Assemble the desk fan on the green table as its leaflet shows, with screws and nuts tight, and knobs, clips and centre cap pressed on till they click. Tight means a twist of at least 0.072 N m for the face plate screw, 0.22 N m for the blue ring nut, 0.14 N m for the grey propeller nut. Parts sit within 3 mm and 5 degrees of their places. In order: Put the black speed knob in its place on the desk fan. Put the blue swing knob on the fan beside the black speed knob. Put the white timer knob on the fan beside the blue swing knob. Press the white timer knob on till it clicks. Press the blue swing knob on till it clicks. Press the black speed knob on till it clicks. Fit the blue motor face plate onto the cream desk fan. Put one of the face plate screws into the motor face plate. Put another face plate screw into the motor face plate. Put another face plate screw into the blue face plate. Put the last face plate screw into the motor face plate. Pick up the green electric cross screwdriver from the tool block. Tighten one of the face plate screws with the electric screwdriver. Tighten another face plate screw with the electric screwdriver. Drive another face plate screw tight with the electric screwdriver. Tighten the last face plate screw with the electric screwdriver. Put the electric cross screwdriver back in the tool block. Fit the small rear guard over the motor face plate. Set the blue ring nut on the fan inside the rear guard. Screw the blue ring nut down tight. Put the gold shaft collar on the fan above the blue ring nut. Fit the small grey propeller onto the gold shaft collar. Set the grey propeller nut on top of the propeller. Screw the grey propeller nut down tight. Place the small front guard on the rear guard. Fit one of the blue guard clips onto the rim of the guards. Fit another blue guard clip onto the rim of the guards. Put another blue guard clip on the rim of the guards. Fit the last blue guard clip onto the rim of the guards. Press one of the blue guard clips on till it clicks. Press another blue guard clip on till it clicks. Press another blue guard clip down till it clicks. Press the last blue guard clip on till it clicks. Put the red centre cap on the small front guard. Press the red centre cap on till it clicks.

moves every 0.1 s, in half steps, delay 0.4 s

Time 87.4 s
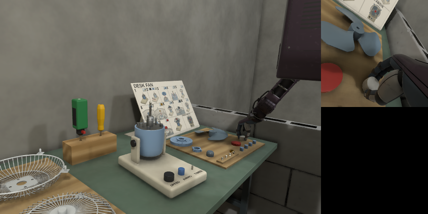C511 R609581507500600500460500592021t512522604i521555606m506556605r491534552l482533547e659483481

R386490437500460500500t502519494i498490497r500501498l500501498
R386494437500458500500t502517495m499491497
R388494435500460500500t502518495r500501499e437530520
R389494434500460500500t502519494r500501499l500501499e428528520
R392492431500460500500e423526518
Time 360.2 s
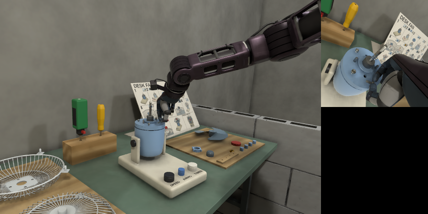C511 R508546426499600500465499594000t514530590i515547591m505537559r492534553l482533548e581481393

R502496499516462480500
R504494500516464480500
R504494500518464481500
R502496499519464483500
R502498499519464483500
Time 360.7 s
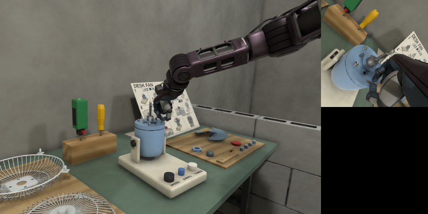C511 R510545427516598513438500579000t514530590i515547591m505537559r492534553l482533548e581479393

R501496502520464485500
R501496502521464487500e506488504
R500496500521464489500
R500498500523464488500
R500500500524464490500
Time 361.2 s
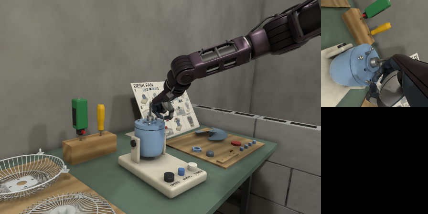C511 R510544429523592533418500557000t514530590i515547591m505537559r492534553l482533548e582477394

R500498500523464492500
R501498502524464494500
R498500501524462494500
R498500501526462495500
R498500501525464498500
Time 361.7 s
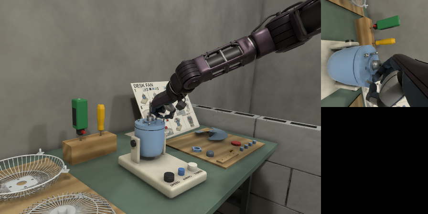C511 R510544430517582555405500530000t514530590i515547591m505537559r492534553l482533548e584476394

R498500501525464498500
R498500501524464501500
R498502501525464502500
R496502502526464504500
R497504503526464504500
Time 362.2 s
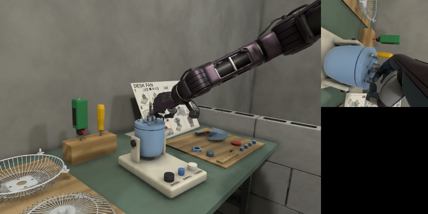C511 R509544432500568573400500501000t514530590i515547591m505537559r492534553l482533548e589478395

R496504502524464505500
R500502500515476505500
R501500497
hold
hold
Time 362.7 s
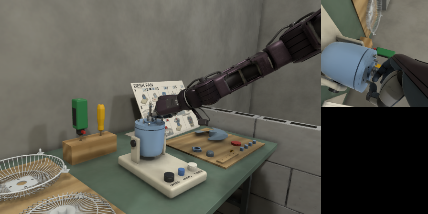C511 R507544433476552582404500471000t514530590i515547591m505537559r492534553l482533548e595483393

hold
R499500498
R499502498
hold
R498502496
hold
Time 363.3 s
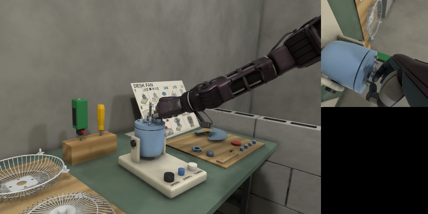C511 R507544433471549582406500467000t514530590i515547591m505537559r492534553l482533548e596485392

hold
R499498498
hold
hold
hold
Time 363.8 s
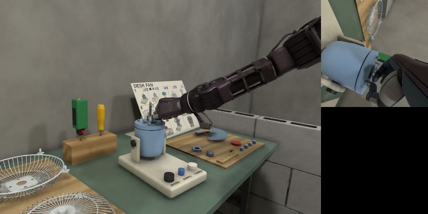C511 R507545433471549582406500467000t514530590i515547591m505537559r492534553l482533548e596485392

hold
R499500498e498498501
Re498498501
R501502497
hold
R501502497
R499502498
hold
R498502496
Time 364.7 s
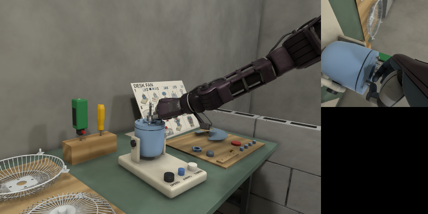C511 R507545433471549582406500467000t514530590i515547591m505537559r492534553l482533548e596485392

hold
R501502497
R501502497
hold
hold
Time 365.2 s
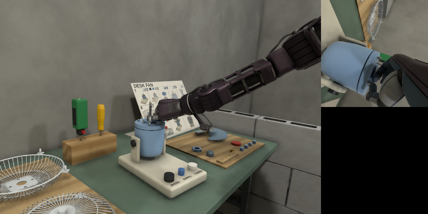C511 R507546433471549582406500467000t514530590i515547591m505537559r492534553l482533548e595486392

hold
hold
hold
hold
hold
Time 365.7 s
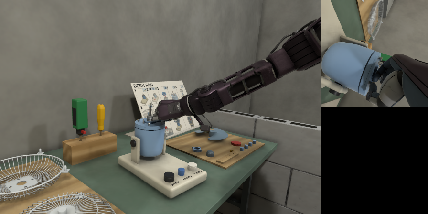C511 R507547433471549582406500467000t514530590i515547591m505537559r492534553l482533548e595486392

hold
Rt501501500i500499500
Rt500501500i500499500
Rt500499500i500501500
Rt500497500i500503500
hold
Ri500504500
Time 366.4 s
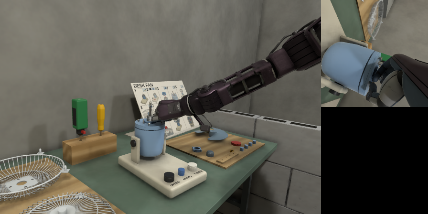C511 R507547433471549582406500467000t515530590i515547592m505537559r492534553l482533548e595486392

Ri499503500m500500501r500500501l500500501
Rm500500502
Ri499502500
Rm500500502r500500501
Ri500499500r500500501l501500501
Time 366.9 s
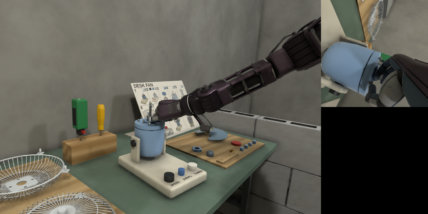C511 R507547433471549582406500467005t515527590i515551592m505537559r492534553l482533548e595486392

Ri500499500r500500501
Rm500500501r500500501
hold
R499490498
R499470498498502501500
R501458497493510505500
R501458497486520508500
R503466497481528510500
R503470497476532510500
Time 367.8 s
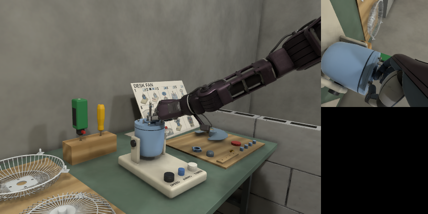C511 R507545433471550582406500467005t515527590i515552592m505536562r492534555l482533550e596485392

R503472497476532510500
R503472497477534512500
R503474497477534512500
R501474497477532512500
R502474499476532510500
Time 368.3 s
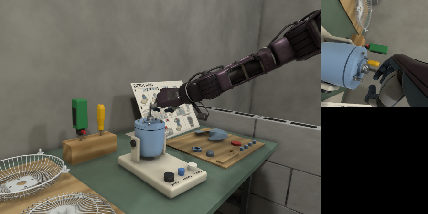C511 R508537433484560578401489489005t515527590i515552592m505536562r492534555l482533550e596479394

R499476498476532510500e491484504
R499474498477532512500e484486504
R497476499477532512500
R496476502477532512500
R496476502475532513500
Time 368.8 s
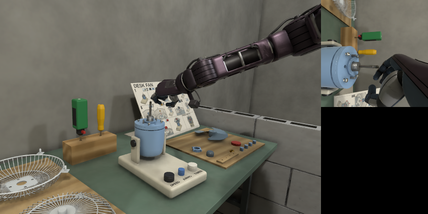C511 R509532432498574567404480518005t515527590i515552592m505536562r492534555l482533550e595477395

R496476502477532512500
R496476500476534510500
R496476500476534510500
R496476502477532512500
R496476502477532512500
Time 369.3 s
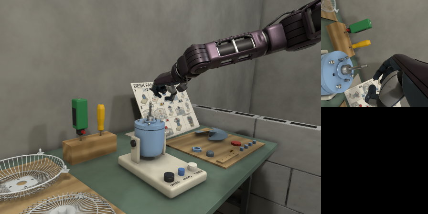C511 R509527433505586551415477547005t515527590i515552592m505536562r492534555l482533550e592475395

R496478502477532512500
R498478501476532510500
R498476501477532512500
R498476501477534512500e483486501
R498478501477532512500
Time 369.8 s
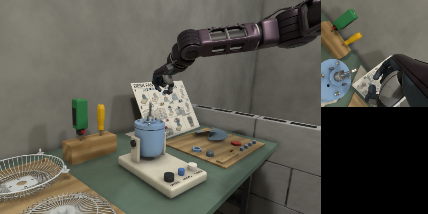C511 R508522433508595531433482572005t515527590i515552592m505536562r492534555l482533550e587473396

R498478501478530509500
R499480503480528509500
R498484501483524507500
R497488499488518507500e494488501
R499490498492512506500
